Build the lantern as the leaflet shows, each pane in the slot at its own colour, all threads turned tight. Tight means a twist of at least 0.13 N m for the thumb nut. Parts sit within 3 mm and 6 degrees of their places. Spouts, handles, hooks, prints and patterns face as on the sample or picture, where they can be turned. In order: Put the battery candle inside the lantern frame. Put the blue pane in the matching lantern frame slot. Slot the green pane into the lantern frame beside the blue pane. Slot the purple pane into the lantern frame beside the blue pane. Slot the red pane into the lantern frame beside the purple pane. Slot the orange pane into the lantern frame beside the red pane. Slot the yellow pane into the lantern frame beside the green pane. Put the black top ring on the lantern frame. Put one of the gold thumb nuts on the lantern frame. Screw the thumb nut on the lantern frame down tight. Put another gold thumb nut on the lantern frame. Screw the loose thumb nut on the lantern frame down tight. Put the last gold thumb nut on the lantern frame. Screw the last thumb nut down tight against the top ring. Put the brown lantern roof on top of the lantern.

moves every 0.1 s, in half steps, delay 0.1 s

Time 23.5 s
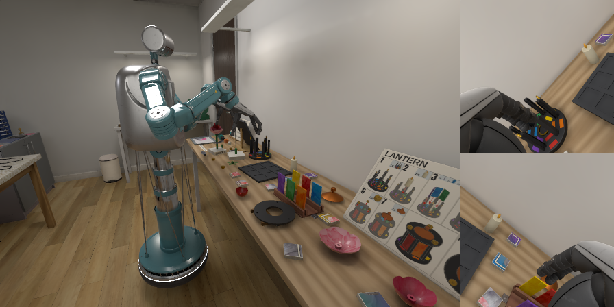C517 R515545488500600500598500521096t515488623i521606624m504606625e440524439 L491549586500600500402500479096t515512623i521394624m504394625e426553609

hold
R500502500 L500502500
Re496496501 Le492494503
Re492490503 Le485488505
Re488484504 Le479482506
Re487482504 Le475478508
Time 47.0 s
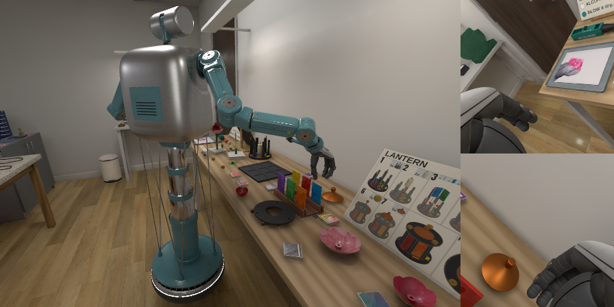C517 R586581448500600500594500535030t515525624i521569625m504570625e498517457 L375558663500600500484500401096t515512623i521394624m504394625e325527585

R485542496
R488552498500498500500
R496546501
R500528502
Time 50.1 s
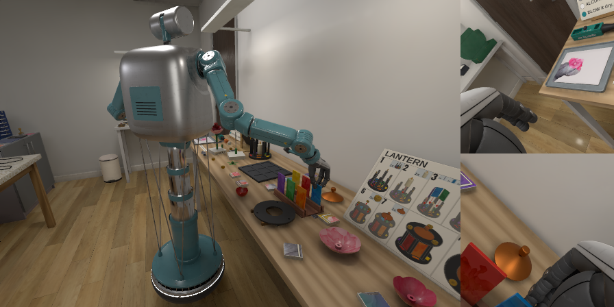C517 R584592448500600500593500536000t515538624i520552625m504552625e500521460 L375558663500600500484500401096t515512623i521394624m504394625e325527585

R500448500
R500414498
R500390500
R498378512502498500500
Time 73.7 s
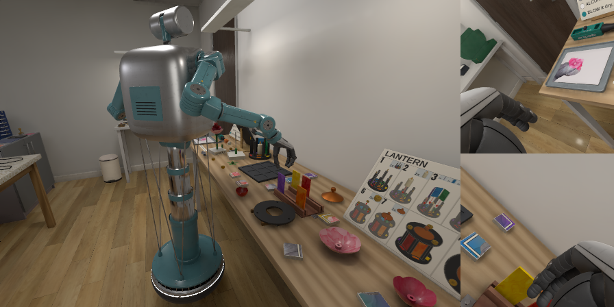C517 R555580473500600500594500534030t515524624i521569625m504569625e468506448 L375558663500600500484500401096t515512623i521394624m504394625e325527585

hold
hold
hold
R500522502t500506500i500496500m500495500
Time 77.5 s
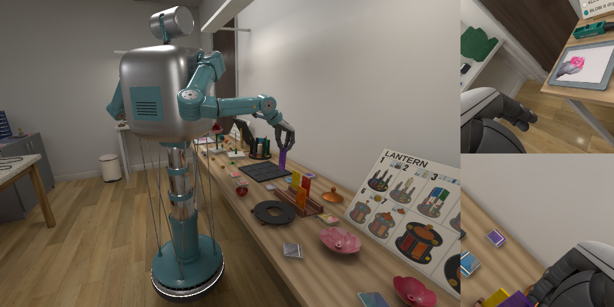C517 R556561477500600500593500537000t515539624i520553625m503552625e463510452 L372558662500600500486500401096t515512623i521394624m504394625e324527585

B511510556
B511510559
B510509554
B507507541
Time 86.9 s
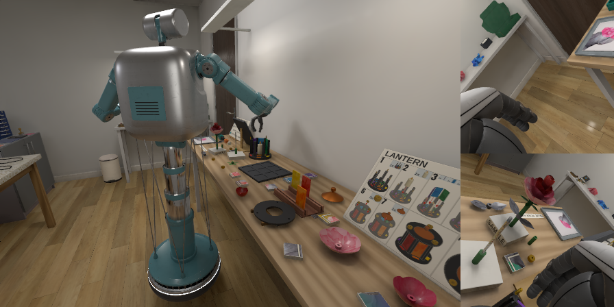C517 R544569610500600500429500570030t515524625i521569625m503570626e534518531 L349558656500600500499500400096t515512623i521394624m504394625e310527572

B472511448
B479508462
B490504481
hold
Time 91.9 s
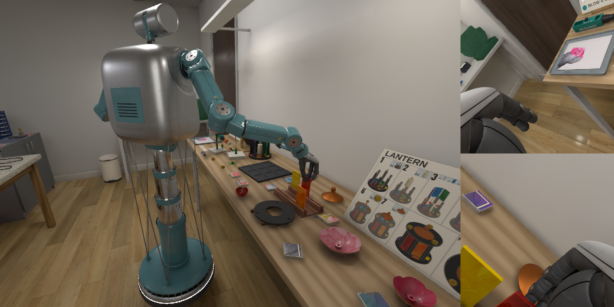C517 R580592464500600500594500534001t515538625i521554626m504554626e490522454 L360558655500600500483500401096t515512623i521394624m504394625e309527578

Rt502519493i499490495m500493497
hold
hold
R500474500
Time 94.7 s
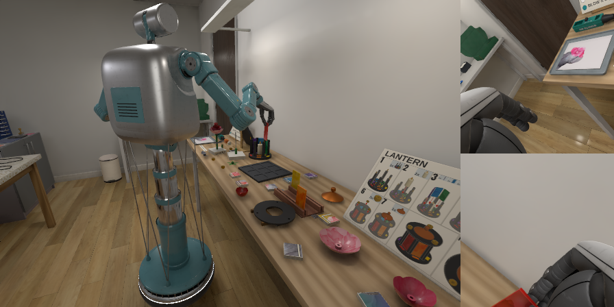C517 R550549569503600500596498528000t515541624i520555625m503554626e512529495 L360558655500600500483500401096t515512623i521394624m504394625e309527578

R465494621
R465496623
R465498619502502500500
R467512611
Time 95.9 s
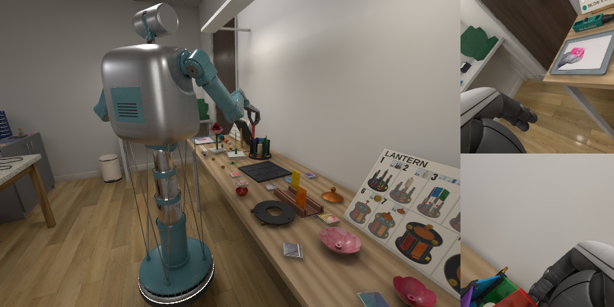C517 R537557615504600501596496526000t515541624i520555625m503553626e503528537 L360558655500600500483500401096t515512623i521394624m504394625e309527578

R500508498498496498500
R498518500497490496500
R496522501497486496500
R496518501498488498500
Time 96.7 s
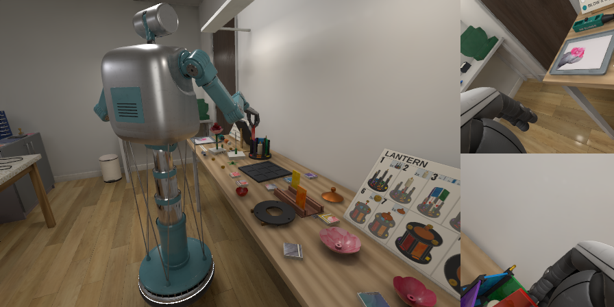C517 R537561615506600499594495534000t515541624i520555625m503553625e503529535 L360558655500600500483500401096t515512623i521394624m504394625e309527578

hold
R500500502
R500502502
R500506502
R500510500
R500512500500498500500
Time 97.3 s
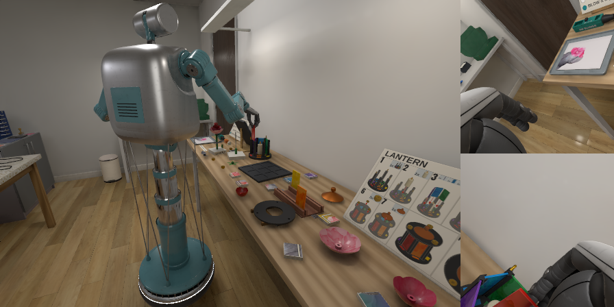C517 R537562615506600499594495534000t515541624i520555625m503553625e503529535 L360558655500600500483500401096t515512623i521394624m504394625e309527578

R500510500
hold
R500502500
hold
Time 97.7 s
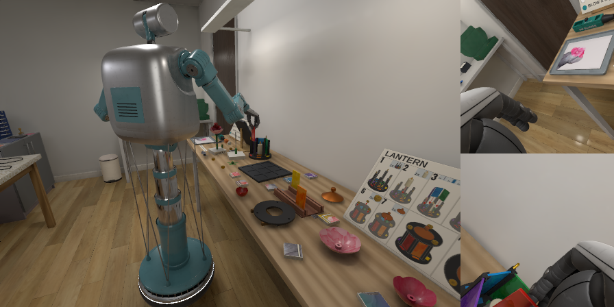C517 R537564615506600499593495535000t515541624i520555625m503553625e502529535 L360558655500600500483500401096t515512623i521394624m504394625e309527578

hold
hold
R500520500e503500495
R500540498
R500554498
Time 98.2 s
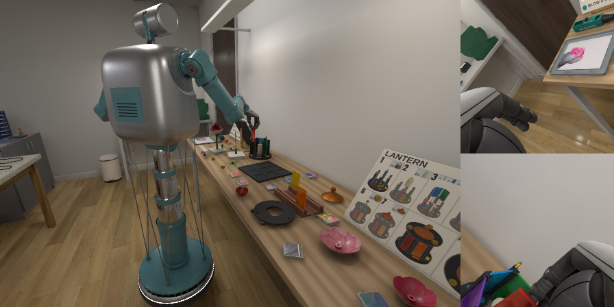C517 R537567615506600499593495535000t515541624i520555625m503553625e502529534 L360558655500600500483500401096t515512623i521394624m504394625e309527578

R498558500
R500560500
R500558498
R500556498
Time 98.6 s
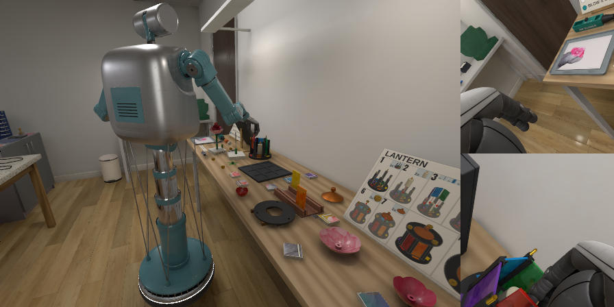C517 R537579615506600499593495535000t515541624i520555625m503553625e500531534 L360558655500600500483500401096t515512623i521394624m504394625e309527578

R500552500t499515494i500488495m501494497
R500540500
R500526500
R500514500
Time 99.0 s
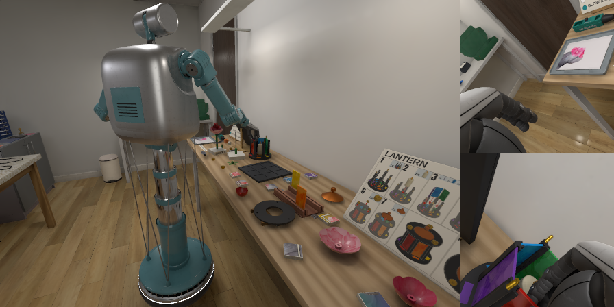C517 R537588615506600499593495535000t515540624i520554625m504554626e498532534 L360558655500600500483500401096t515512623i521394624m504394625e309527578

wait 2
R500502500t499512496i500491496m500496498
Rt500504499i500497499m500499499
Rt500499500i500501500m500501500
Rt500499500i499501500m500501500
R500500500t500498500i500502500m500502500
R500494500t500498500i500502500m500502500
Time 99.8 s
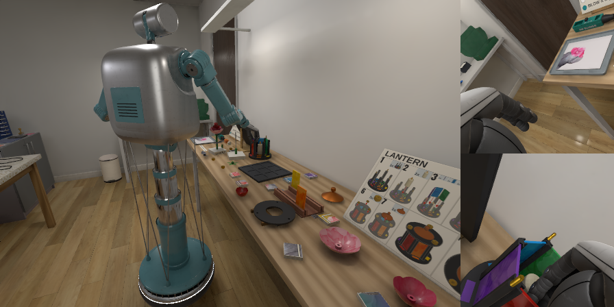C517 R537590615506600499593495535002t515538625i520556626m504555626e497532535 L360558655500600500483500401096t515512623i521394624m504394625e309527578

R500472500t500494500i500506500m500506500
R501448494t500490500i500510500m500511500
R504428473t500488500i500511500m500512500
R511422443e535502444
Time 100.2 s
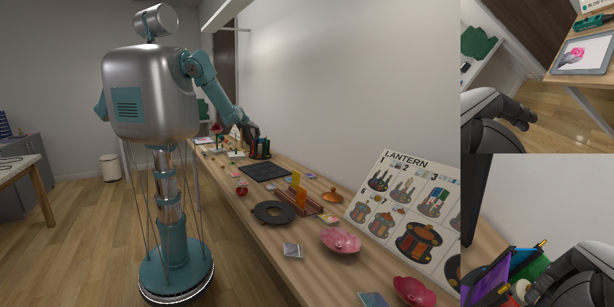C517 R537582614506600499593495535018t515531625i521564625m504564626e499532533 L360558655500600500483500401096t515512623i521394624m504394625e309527578

R516444412500502502500e539506415
R520476387
R522496375
R524498374
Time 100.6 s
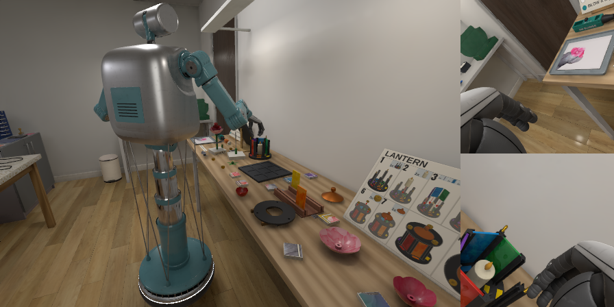C517 R540573594505600500594495534030t515525625i521569626m504569626e505534516 L360558655500600500483500401096t515512623i521394624m504394625e309527578

R522500375498500502500
R522500377
R522500377e512458376
R522500377
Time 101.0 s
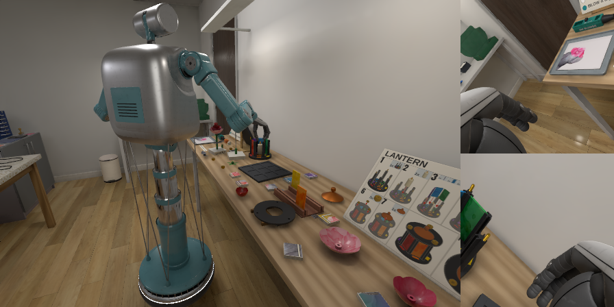C517 R545572568504600499594496535030t515524625i521569626m504570626e509531490 L360558655500600500483500401096t515512623i521394624m504394625e309527578

R522500375500500502500
R520500375
R520500375
R522502375
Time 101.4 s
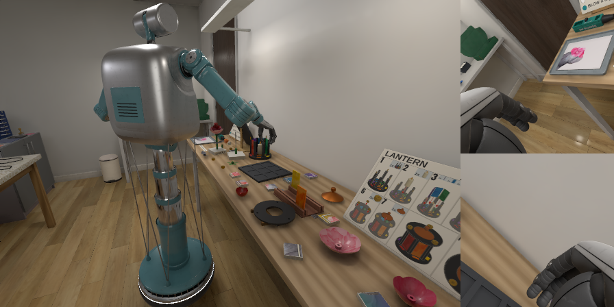C517 R548572545503600500594497535030t515524625i521569626m504570626e508519465 L360558655500600500483500401096t515512623i521394624m504394625e309527578

R522502375498502502500
R522500375e437456427
R522500373e415482441
R522500373e404502457
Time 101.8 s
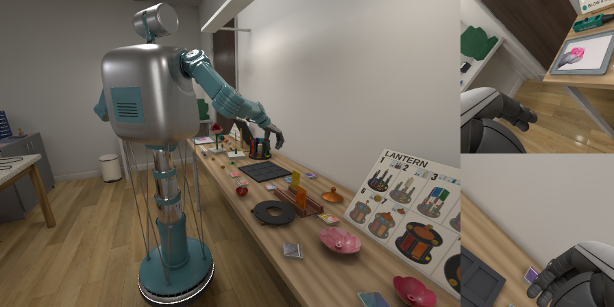C517 R553572516502600500594498535030t515524625i521569626m504570626e497508447 L360558655500600500483500401096t515512623i521394624m504394625e309527578

R522500375e408510472
R522500375e422510484
R522502375498500502500e436510490
R522500375e451514500
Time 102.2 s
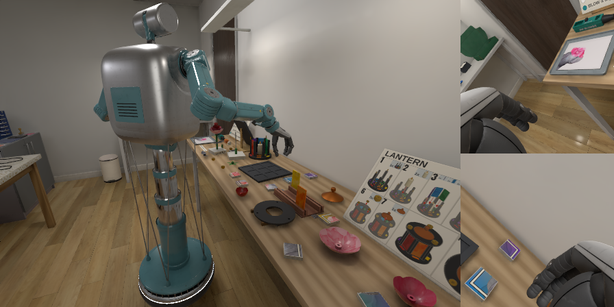C517 R558572490502600500594498534030t515524625i521569626m504570626e479508440 L360558655500600500483500401096t515512623i521394624m504394625e309527578

R522500377e463522508
R522500377500500500500e474532516
R522500377e489536522
R519504379e509522515
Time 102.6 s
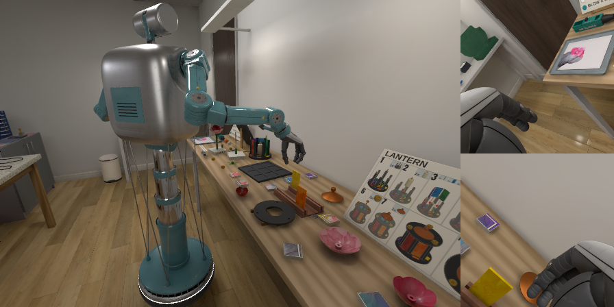C517 R563572463501600500594499534030t515524625i521569626m504570626e471512441 L360558655500600500483500401096t515512623i521394624m504394625e309527577

R518520390e525504506
R517536404498500500500e535498504
R511544442e530506509
R504544477498500500500
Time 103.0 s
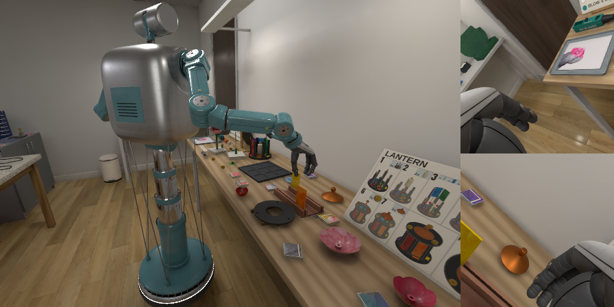C517 R566577442500600501594499534030t515524625i521569626m504570626e475515443 L360558655500600500483500401096t515512623i521394624m504394625e309527578

R499530496
hold
hold
hold
R502520502t501505500i500497500m500496500
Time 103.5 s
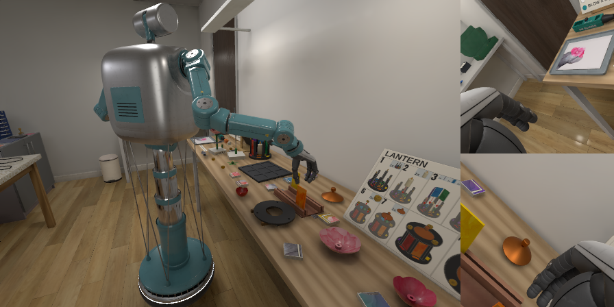C517 R566582441500600500594500534030t515524625i521569626m504570626e477517445 L360558655500600500483500401096t515512623i521394624m504394625e309527577

R505542503t501507500i500495500m500494500
R505550503i500495500m500494500
R502544502t500505500i500494500m500494500
R500526500t500505500i500494500m500494500
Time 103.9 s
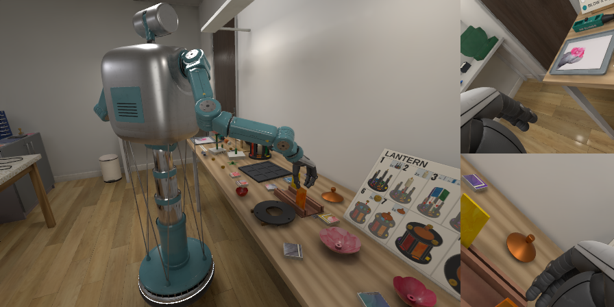C517 R567588441500600500594500534019t515530625i521565626m504564626e480519448 L360558655500600500483500401096t515512623i521394624m504394625e309527577

R498510500t500505500i500494500m500494500
Rt500505500i500494500m500494500
R500500500t500505500i500494500m500494500
Rt500505500i500494500m500494500
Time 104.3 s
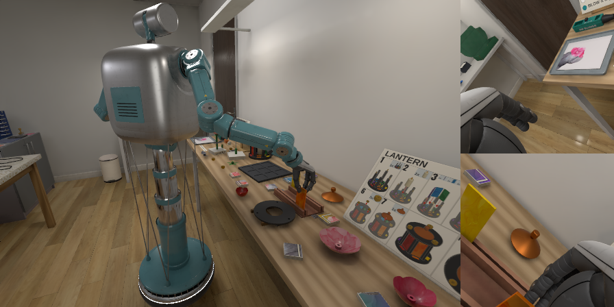C517 R567592441500600500594500534007t516536625i521558626m504557626e481521449 L360558655500600500483500401096t515512623i521394624m504394625e309527578

Rt500506499i500494499m500495499
Rt500505498i500497498m501498498
Rt501511496i500495497m501497497
Rt501516493i500491496m501495497
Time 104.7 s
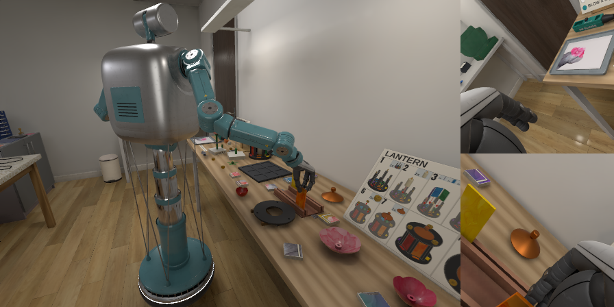C517 R567592441500600500594500534001t515538625i521553626m504553626e481521449 L360558655500600500483500401096t515512623i521394624m504394625e309527577

Rt501516494
Rm500494497
Rt501514495
hold
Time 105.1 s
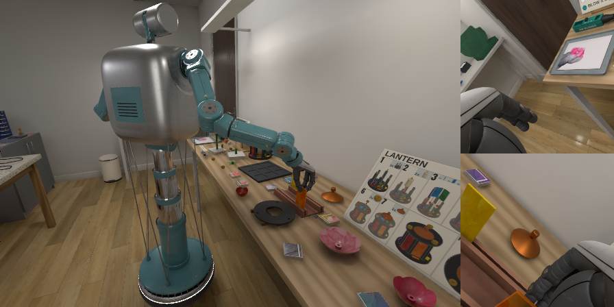C517 R567592441500600500594500534000t516540624i522553625m504554625e481521449 L360558655500600500483500401096t515512623i521394624m504394625e309527577

R500486500i498491496
R500462500
R500430500
R500400498
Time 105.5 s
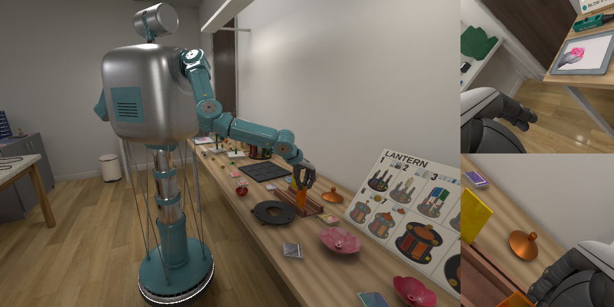C517 R567588441500600500594500534000t516539624i521553625m504554625e479519448 L360558655500600500483500401096t515512623i521394624m504394625e309527578

R498384512500496500500e477468469
R496386535500492500500e480490487
R491412566502488502500e487510504
R488448597502484502500e489516510
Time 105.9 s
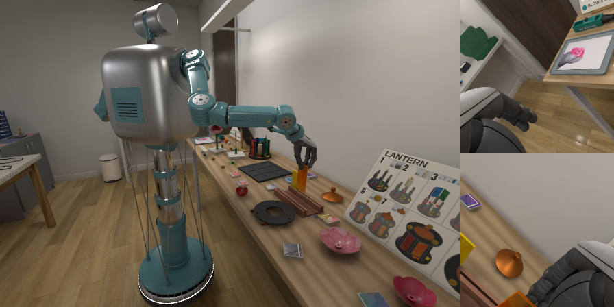C517 R567566444501600500593500536000t516540624i520553625m504553625e474514442 L360558655500600500483500401096t515512623i521394624m504394625e309527578

R485476620500480500500
R485488628500480500500
R485490628502478500500
R484490626502478500500
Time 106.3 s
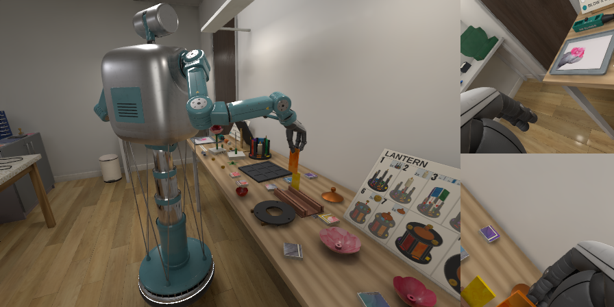C517 R564558467500600500588500548000t516540624i520553625m504553625e473517444 L360558655500600500483500401096t515512623i521394624m504394625e309527578

R484490626502478500500
R485490628502478500500
R485490628502478502500
R485490628502478502500
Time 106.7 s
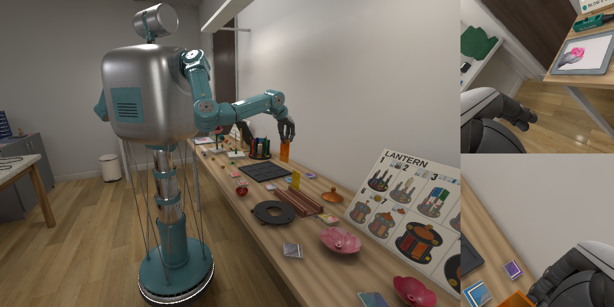C517 R560556494501600500579499561000t516540624i520553625m504553625e478520448 L360558655500600500483500401096t515512623i521394624m504394625e309527578

R484490626502478500500
R482490627502478500500
R482488627502480500500
R484488626502480500500
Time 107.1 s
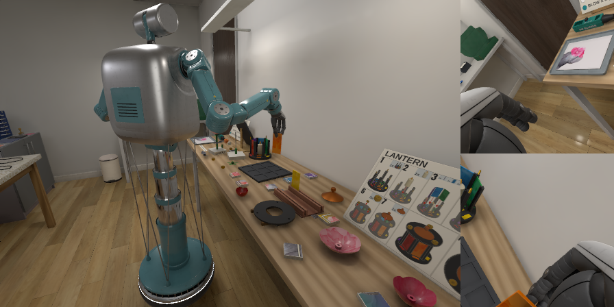C517 R557554521500600501568499573000t516540624i520553625m504553625e490522454 L360558655500600500483500401096t515512623i521394624m504394625e309527578

R484490626502478500500
R484490626502478500500e568504570
R484490626502478500500e566502578
R485488628502478498500e563498585
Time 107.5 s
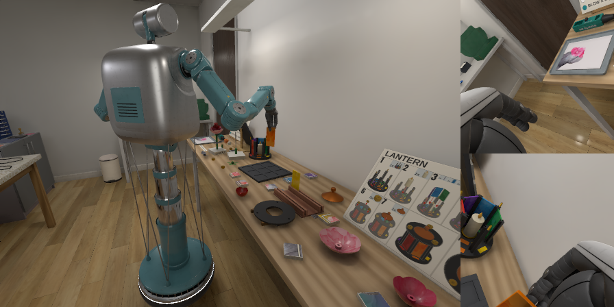C517 R554552547500600502557499582000t516540624i520553625m504553625e505523467 L360558655500600500483500401096t515512623i521394624m504394625e309527578

R484490626502478500500e556496592
R484490626502480500500
R485490628502480500500
R483490629502478500500
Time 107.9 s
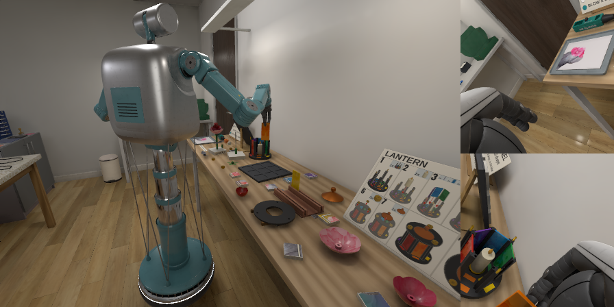C517 R550550574501600502543498590000t516540624i520553625m504553625e517522486 L360558655500600500483500401096t515512623i521394624m504394625e309527578

R484498624502478500500
R485512616504480499500
R486530587504484499500
R491544546
